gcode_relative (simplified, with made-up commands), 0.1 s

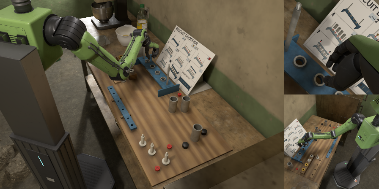R 610 -348 153, 0 0 -100, 83 -55 0, 18, tips 15 32 123, 23 66 125, 6 65 124, -10 40 65. Base. Camera -633 -687 969, 71 23 -66, 31 -95 0

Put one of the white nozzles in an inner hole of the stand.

G91 G1 X1.4 Y-0.7 Z-6.5 A0.0 B0.0 C0.0 S23.7
M100 (index) 0.0 0.4 1.2
